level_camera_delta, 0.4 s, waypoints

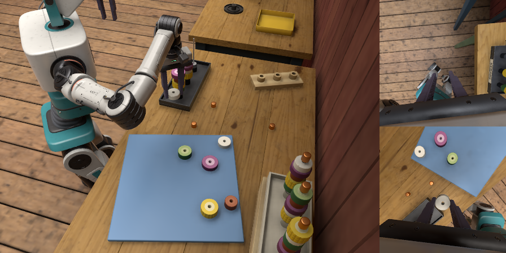R -61 702 824, 0 100 -1, -93 0 -36, 45. L -362 631 1262, 1 100 1, 97 -1 -23, 40. Base. Camera 870, 0 73 68, 100 0 0

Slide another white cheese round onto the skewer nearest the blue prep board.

R513441650501500500497 L500500500500500500500 B500500500
